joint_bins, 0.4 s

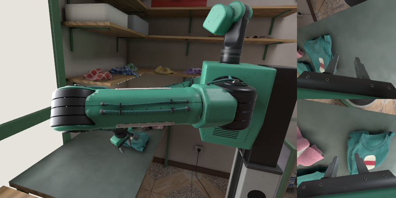R joints 40 71 -60 119 75 -62 27, 475 -313 890, 15 32 -94, -29 92 26, 43. L joints 90 28 -119 109 -93 37 -124, 487 9 887, -2 -45 -89, 38 83 -42, 44. Torso joints 696. Base. Camera 178 726 1387, 25 -93 -28, -96 -28 5

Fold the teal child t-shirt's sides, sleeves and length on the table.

136 121 121 143 102 103 113 86 128 128 128 128 128 128 128 101 128 128 128 128
